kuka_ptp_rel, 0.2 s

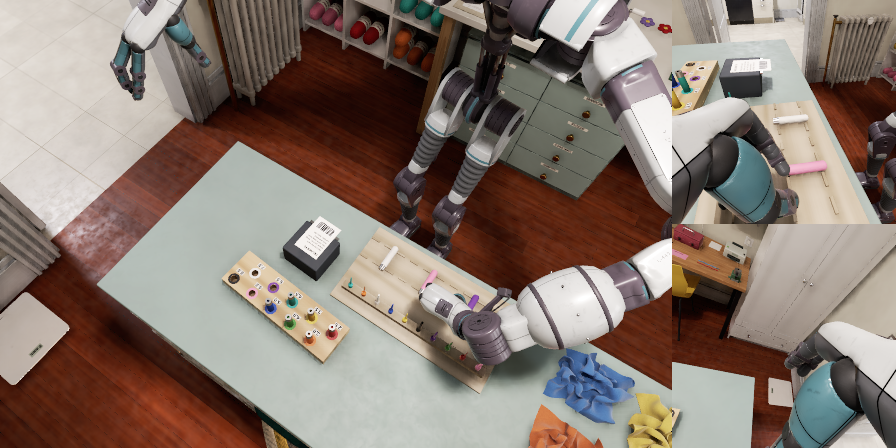R joints 95 46 -49 97 57 -104 47, 750 -292 586, 0 0 -100, 98 -20 -1, 119, tips 21 -13 152, 30 130 154, 6 130 155. L joints 80 64 -95 91 126 -66 -53, 520 326 100, -49 -7 -87, -27 96 8, 8, tips 21 -38 153, 24 -78 155, 8 -55 93. Torso joints 550. Base. Camera 1027 414 1242, -35 -33 -87, -70 72 1

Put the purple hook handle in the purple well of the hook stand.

L: PTP_REL {A1 -2.88, A2 1.32, A3 0.10, A4 -3.18, A5 2.88, A6 -3.88, A7 -6.54}
L: GRIP(8.0)
